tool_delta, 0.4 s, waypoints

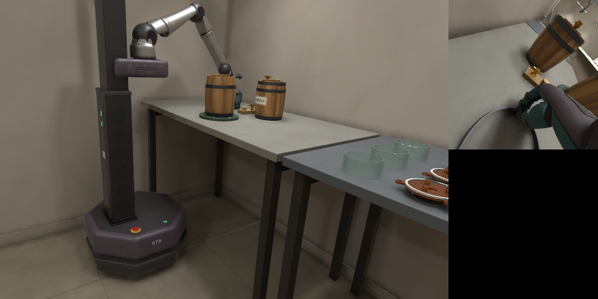R 84 255 1718, 0 100 0, 59 0 -81, 0, tips 16 42 124, 23 52 124, 8 52 125, -10 40 64, -21 39 57. Base. Camera 1073, 2 29 96, 100 -6 0

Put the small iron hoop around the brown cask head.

R500500473500500500500t506539477i496482491m496480489r500500496l501500498 B500499500
